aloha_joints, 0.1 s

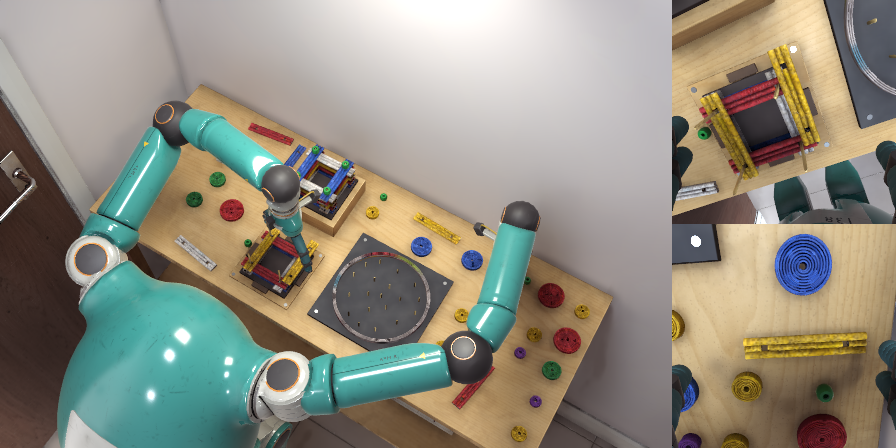R joints 119 84 -86 71 103 -90 14, 590 -438 69, 1 0 -100, 100 -1 1, 126, tips 0 -74 146, 12 72 147, -12 73 146. L joints 132 38 -64 108 -71 100 -12, 374 -33 144, 0 1 -100, -40 -92 -1, 126, tips 0 74 146, 12 -73 147, -12 -73 147. Torso joints 343. Base. Camera -192 -554 1612, 39 27 -88, 54 -84 -2
[2.299, 0.671, -1.120, 1.880, -1.235, 1.745, -0.208, 1.00, 0.000, 0.074, 0.146, 0.012, -0.073, 0.147, -0.012, -0.073, 0.147, 2.078, 1.458, -1.496, 1.240, 1.803, -1.577, 0.247, 1.00, 0.000, -0.074, 0.146, 0.012, 0.072, 0.147, -0.012, 0.073, 0.146, 0.343, 0.000, 0.000, 0.000]

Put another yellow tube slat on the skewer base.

[2.268, 0.642, -1.101, 1.871, -1.271, 1.762, -0.486, 1.00, 0.000, 0.073, 0.146, 0.012, -0.073, 0.147, -0.012, -0.073, 0.147, 2.080, 1.459, -1.495, 1.240, 1.802, -1.579, 0.247, 1.00, 0.000, -0.075, 0.145, 0.012, 0.073, 0.147, -0.012, 0.072, 0.146, 0.342, 0.000, 0.000, 0.000]
